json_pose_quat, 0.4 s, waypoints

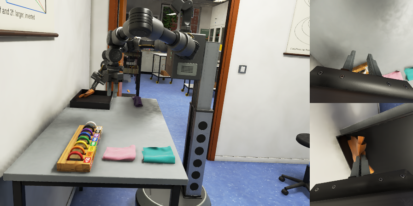R 662 -242 68, 50 -1 -87, -87 1 -50, 3. L 460 327 167, 0 0 -100, -76 65 0, 33. Base. Camera 337 1621 464, -8 -97 -25, -99 6 9
{"right": {"position": [0.662, -0.242, 0.068], "rotation": [0.180, -0.678, 0.689, -0.183], "gripper": 0.003}, "left": {"position": [0.460, 0.327, 0.167], "rotation": [0.000, -0.420, 0.907, -0.001], "gripper": 0.033}, "base": [0.000, 0.000, 0.000]}

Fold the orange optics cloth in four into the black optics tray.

{"right": {"position": [0.654, -0.241, 0.062], "rotation": [0.181, -0.681, 0.686, -0.182], "gripper": 0.000}}
